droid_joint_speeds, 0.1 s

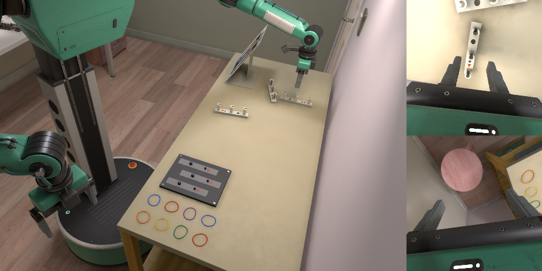R joints 50 68 -71 118 69 -81 49, 458 -352 976, 0 0 -100, 0 100 0, 110. L joints 38 63 -45 61 73 -76 11, 554 676 906, 0 0 -100, -33 94 0, 46. Torso joints 791. Base. Camera 941 -489 1632, -44 58 -68, 77 64 5

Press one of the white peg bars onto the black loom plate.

[0.00, 0.00, 0.00, 0.00, 0.00, 0.00, 0.00, 0.00, 0.01, -0.18, -0.02, -0.28, -0.07, 0.11, -0.12, 0.58, 0.000, 0.000, 0.000, 0.00]
